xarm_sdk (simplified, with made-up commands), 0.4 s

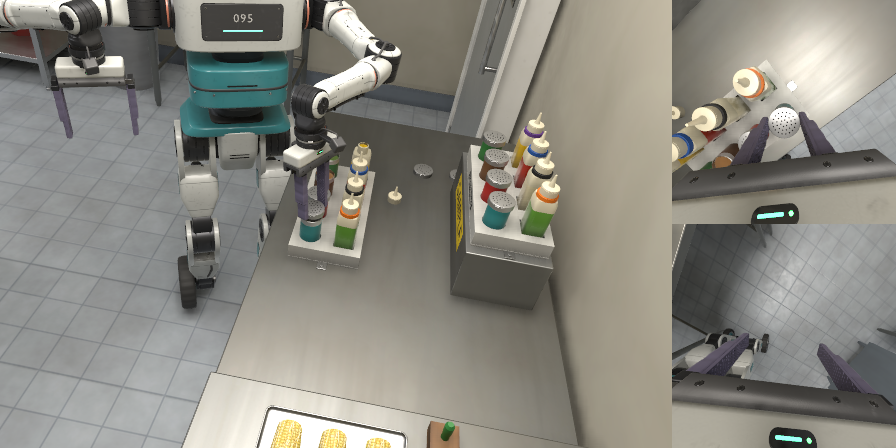R 360 -345 1057, 0 0 -100, 0 -100 0, 128. L 584 98 966, 11 8 -99, 58 -82 0, 56. Base. Camera 1521 -191 1780, -71 26 -66, 26 96 11
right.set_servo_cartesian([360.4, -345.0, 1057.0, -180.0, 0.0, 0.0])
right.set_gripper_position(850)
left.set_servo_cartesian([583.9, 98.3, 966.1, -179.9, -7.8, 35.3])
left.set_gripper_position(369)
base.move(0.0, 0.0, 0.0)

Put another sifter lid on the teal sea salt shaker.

left.set_servo_cartesian([583.0, 98.8, 950.8, -179.9, -7.8, 35.3])
left.set_gripper_position(303)
